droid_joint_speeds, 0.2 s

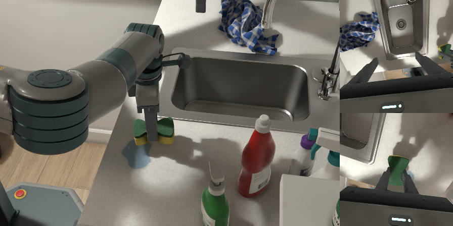R joints 90 15 -108 101 -94 73 -105, 553 -2 219, 1 0 -100, 20 -98 0, 37. L joints 96 48 -84 95 -85 99 -132, 634 312 417, 0 0 -100, 0 -100 0, 128. Torso joints 812. Camera 752 -722 1001, -15 70 -70, 98 18 -3

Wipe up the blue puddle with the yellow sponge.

[-0.10, 0.00, -0.15, 0.23, -0.23, -0.10, 0.35, 0.73, 0.00, 0.00, 0.00, -0.01, 0.00, 0.00, 0.00, 0.00, 0.000]
